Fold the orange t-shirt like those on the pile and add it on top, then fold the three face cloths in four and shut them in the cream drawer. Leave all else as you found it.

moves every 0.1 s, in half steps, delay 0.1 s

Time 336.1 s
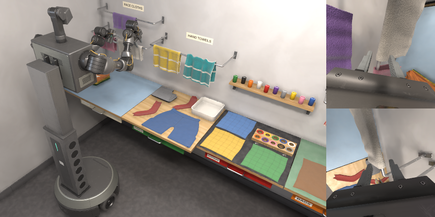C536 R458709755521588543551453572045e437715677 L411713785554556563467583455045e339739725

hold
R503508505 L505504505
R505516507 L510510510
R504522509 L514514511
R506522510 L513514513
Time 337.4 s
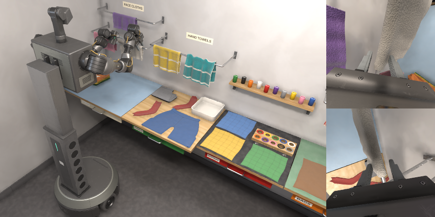C536 R460718759520588543551453572045e435718676 L416718791554556563467583455045e344739720

hold
hold
R500500500500500500497 L500500500500500500497
hold
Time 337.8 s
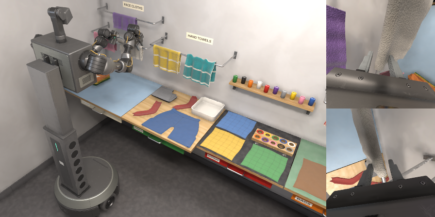C536 R460718759520588543551453572042e435718676 L416718791554556563467583455042e344739720

R500498500500500500497 L498500498500500498497
hold
R500498500500500500497 L500500498500500500497
L500498500
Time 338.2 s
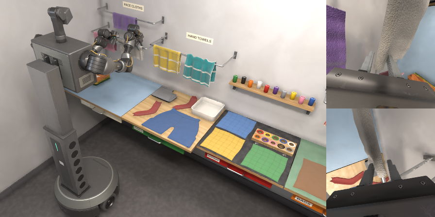C536 R460718759520588543551453572036e435718676 L416718791554555563468583455036e344740719

R500500500500500500497 L500498500500500500497
hold
R500500500500500500497 L500500500500500500497
hold
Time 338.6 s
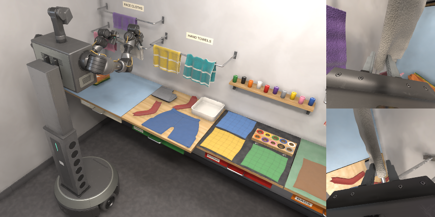C536 R460718759520588543551453572030e435718676 L416718791554556563468583455030e344739720

R500500498500500500497 L500500500500500500497
hold
R500500500500500500497 L500500500500500500497
hold
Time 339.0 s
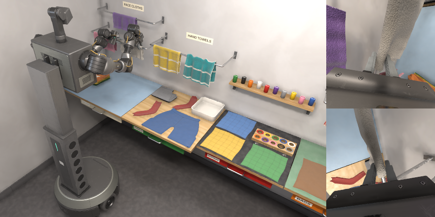C536 R460718759520588543551453572024e435718676 L416718791554556563467583455024e344739720

R500498500500500500497 L500500500500500500497
hold
R502498502502500500497 L500500500500500500497
hold
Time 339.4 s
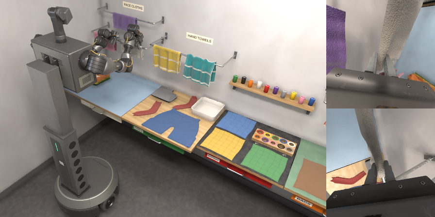C536 R460718759520588543551453572019e435718676 L416718791554556563467583455019e344739720

hold
hold
hold
hold
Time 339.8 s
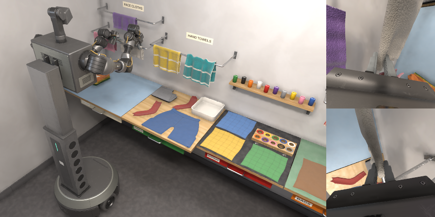C536 R460718759520588543552453572018e435718676 L416718791554556563467583454018e344739720

hold
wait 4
R500494500 L498496498
R500492498 L497494497
R498488498 L495492495
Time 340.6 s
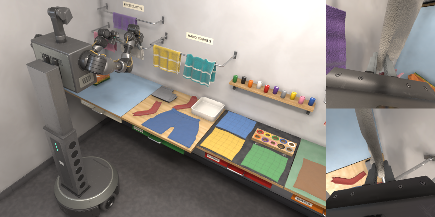C536 R460718759520588543552453572018e435718676 L416718791554556563467583454018e344739720

R499486496 L494492492
R497482495 L492490492
R497482495 L492490492
R497484495 L494490492
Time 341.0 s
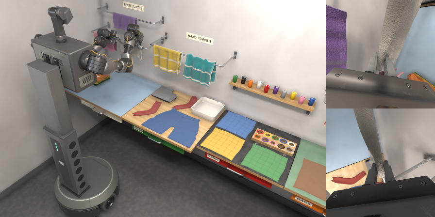C536 R459717758520588543552454572018e435718676 L415717790554556563467583454018e343739721

R499488496 L494492492
R499488496500500498497 L494492492
R499488496 L494492492
R498490498500500500500 L495492495500500500497
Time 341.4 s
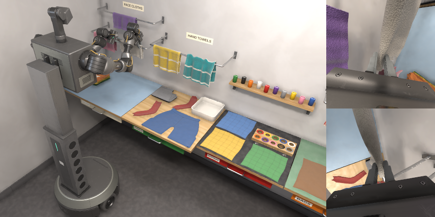C536 R459715757520588543551453572017e435717676 L414716788554556563467583454017e342739722

R498492498500500500497 L495494497
R499492496 L495496497
R499492496500500500497 L495496495
R499492496 L495496493500500500497
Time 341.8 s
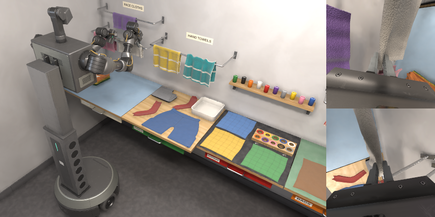C536 R458713756520588543551453572013e436716677 L413714787554556563467583454014e341739723

R497492495 L495494493
L497496495500500500497
hold
L500500500500500500497
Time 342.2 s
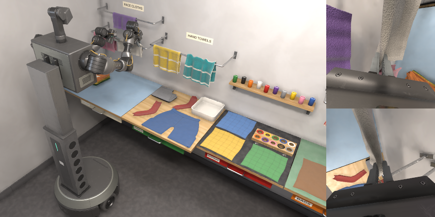C536 R458711756520588543551453572012e436716677 L412713786554556563467583455008e340739724

R502500500
hold
hold
hold
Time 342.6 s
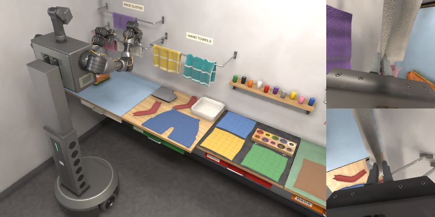C536 R458711756520588543551453572012e436716677 L412713786554556563468583455006e340739724

L500502500500500500507
hold
L500500500500500500507
hold
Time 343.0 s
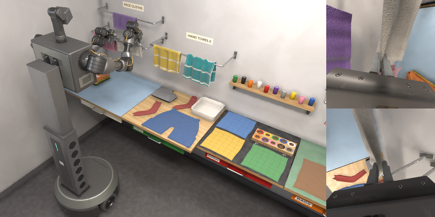C536 R458711756520588543551453572012e436716677 L412713786554556563468583455006e339739724

hold
hold
hold
hold
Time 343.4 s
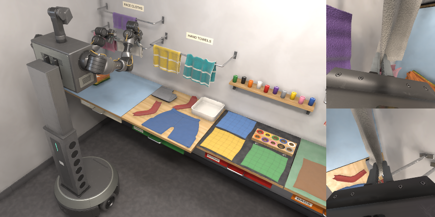C536 R458711756520588543551453572012e436716677 L412713786554556563468583455006e340739724

hold
hold
hold
hold
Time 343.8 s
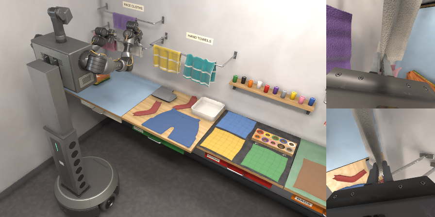C536 R458711756520588543551453572012e436716677 L412713786554556563468583455006e340739724

hold
R498498500500500500494 L500500500500500500490
R497492495505500497494 L497492495
R494486492508500494494 L492484490
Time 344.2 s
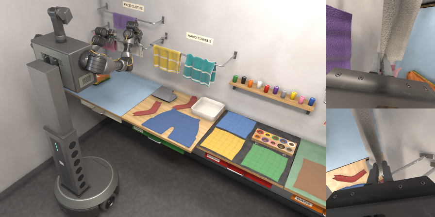C536 R458711756520588543551453572012e436716677 L412713786554556563468583455006e340739724

R491486488510500492500 L491480488
R489484487510500492495 L489480485
R489484487512500492495 L489478485
R489482485512500491500 L489476485e488484526
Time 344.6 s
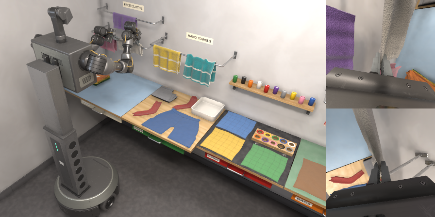C536 R456709754524584549549446569006e437719675 L410710784554556563468583455005e338738726

R481480473518500486500 L483474478502500498500e477486530
R472476459525500481500 L477470466505500495500
R464474451532500478500e544540449 L470468460508500494500
R461474448532500477500e556530445 L469470458508500494500
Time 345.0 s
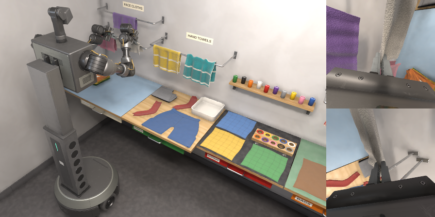C536 R453705749532574559543433561006e440725669 L407705779555554564469584456005e333736732

R467486454525500481500 L472484459507500495500
R474500459520500486500 L476500462507500495500
R477508464517500489500 L477510464505500497500
R477510464515500489500 L477510464505500497500
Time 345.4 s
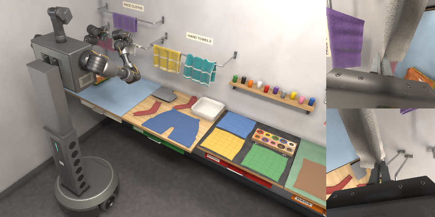C536 R446701739541557571534418546006e451730659 L402701771556548567472588461005e324734738

R476508462515500489500 L476508460505500495500
R478514460513498489500 L478512462
R487546466505498495500 L485544468500502500500
R495582476497500503500 L495580476495502505500
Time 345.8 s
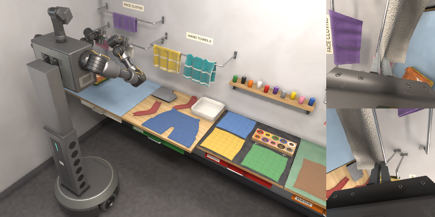C536 R442704731545546577527411537005e461730651 L397704763557544569474590464005e314733741

R500604482492500506500 L502604480492500506500
R502604482490500506500 L502606482490500506500e454524487
R501606480490500506500 L501608480490500506500e456522488
R501602480490500508500e514518446 L499602479490500506500e462520485
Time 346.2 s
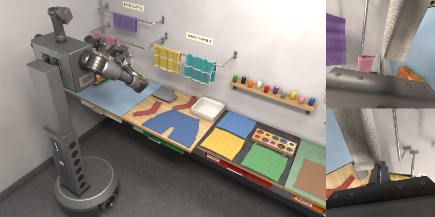C536 R441722727543549575529413540005e465736639 L397722759556550566471587460005e305738739

R501604478490500508500e516514448 L499604477490500506500
R501604480490500508500e509516451 L501604480490500508500
R503612486486500509500 L504610484487500511500
R506612493483500513500 L508610492483500513500
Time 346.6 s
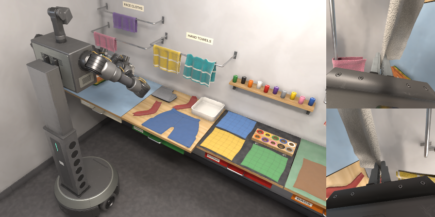C536 R441743722541556572533418546005e468738629 L397743755553556563467583454005e298741736

R506614493480502514500 L508614492480500514500
R506612491478502514500 L506614493480498516500
R506612491478502514500 L505614495482498516500
R506614493478502514500 L505614495480498516500
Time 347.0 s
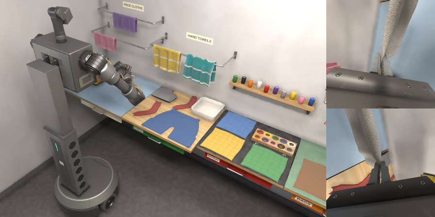C536 R443766721536569563540428556005e457751621 L398766753547569555460573444005e301757716

R507614495479502512500 L505614495480500516500
R507606495481502512500 L506606493480500516500
R505566495488502508500 L503566495
R501526496 L501526496
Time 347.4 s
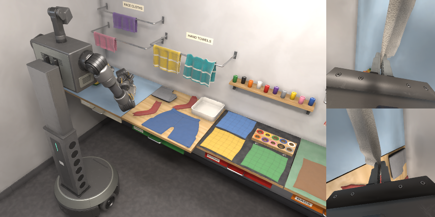C536 R444789720530580552547440565005e441761617 L400789752539580545453560435005e308764700

R500500500498500502500
R498498500 L500498500498500502500
L500498500
hold
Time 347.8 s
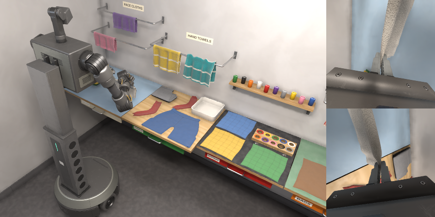C536 R444792720529582550548443567005e438762617 L400792752538582544452558434005e309764698

hold
hold
hold
R498498502 L498498502
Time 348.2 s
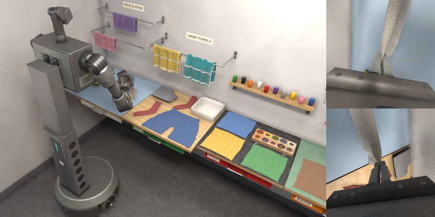C536 R445792720529582550548443567005e439762617 L400792752538582543452557433005e309764698

hold
R500498500
L500500498
hold
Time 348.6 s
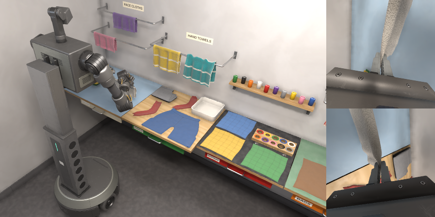C536 R444792720529582550548443567005e439762617 L400792752538582543452557433005e309764698

hold
hold
hold
hold
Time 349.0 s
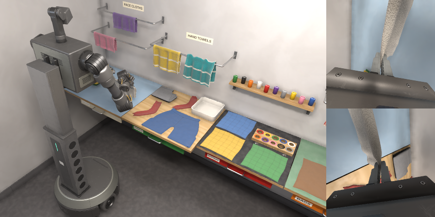C536 R444792720529582550548443567005e439762617 L400792752538582543452557433005e309764698

hold
hold
R498518498 L498518498e497502497
R497536495498502498500 L497536495502498502500e493504496
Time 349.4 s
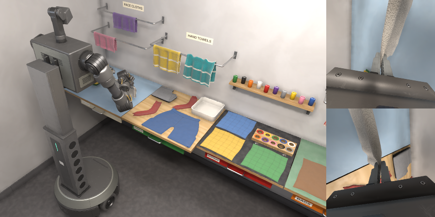C536 R444792720529582550548443567005e439762617 L400792752538582543452557433005e309764698

R497548493 L495548495e491504496
R495544493 L495546493e489502495
R486538482500500498500 L487536483502498500500e476504497
R476528472503500497500 L478528468504500499500
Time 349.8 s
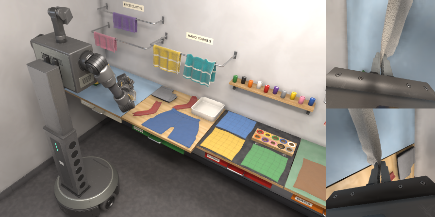C536 R443801718530582549548443566005e442761616 L399801751537582545452558434005e307765698

R473524465505500497500 L472524463505500497500
R472522463505500497500 L472524463505500495500
R473524463505500497500e529486488 L473522465505500495500
R472524463505500497500e528484494 L472526463505500497500
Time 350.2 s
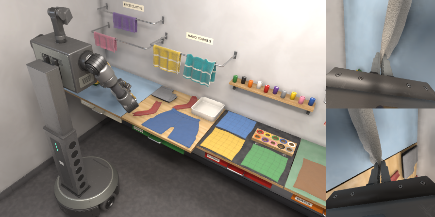C536 R438806711533579552546439564005e449758612 L394806743539579548454561436005e300766697

R470528462505500495500e524484501 L472528463505500497500
R470532460505500495500 L470532460505500495500
R470536458505500495500 L469534458505500495500
R469536458507500495500 L469536458507500495500
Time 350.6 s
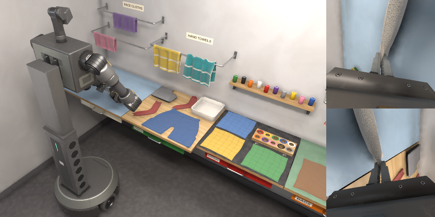C536 R432812703535576555544435562005e454755612 L388812735541576550456565438005e292766696

R469534458508500494500 L469536458507500495500
R470534458505500495500 L470534458507500495500
R472532463503500497500 L470532460
R473528465 L473528465502500498500
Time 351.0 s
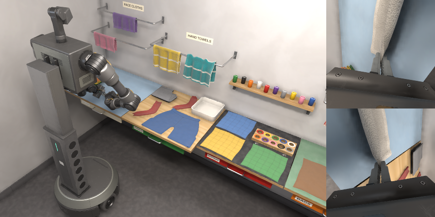C536 R427819695537572558542431559005e453756614 L382819727543572554458569441005e286767691

R473528465 L475526468
R475526466 L475526466
R475526466 L475526466
R477524468502500500511 L477524468500500500511
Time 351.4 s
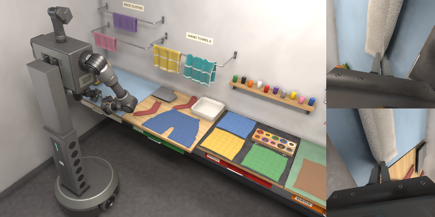C536 R421825688537572558542431559005e448759612 L377825720543572554458569441005e283767686

hold
R497500497500500500521 L498500498500500500521
R504492509 L506492508
R506492510 L506494508500500500500
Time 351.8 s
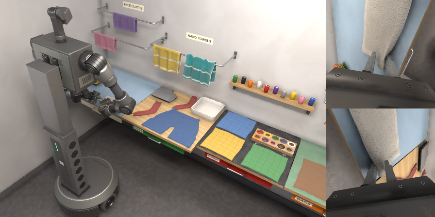C536 R419827685537572559542431559026e445760610 L375827717543572554458569441026e281767684

hold
R500496498 L500496500
R491498488 L491496488
R483496476 L483496478
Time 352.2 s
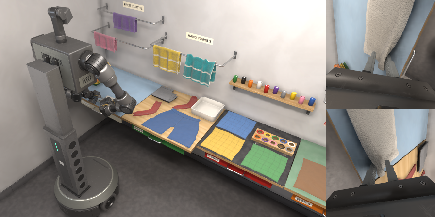C536 R420826685537572559542431559026e446760611 L375826717543572554458569442026e281767684

R478496470 L478496470
R480490473e474516478 L478490472
R487474485495500505500e481512475 L485474486495500505500
R497456495488502508500e492506482 L492456500488500509500
